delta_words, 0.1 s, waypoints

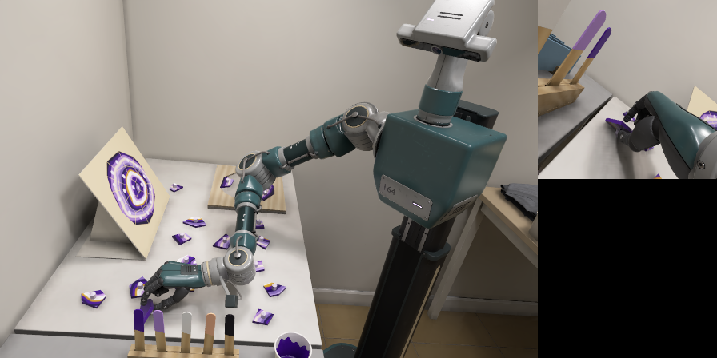R -202 680 613, -61 78 -13, -76 -63 -15, 9, tips 15 30 124, 15 63 125, 7 44 74, -9 40 66, -22 39 60. Base. Camera 1512, 5 47 88, 99 -10 0

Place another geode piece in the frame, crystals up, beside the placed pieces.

R right 0 close 8t500506500i500496500m500500499r500500500l500500500 B500500500
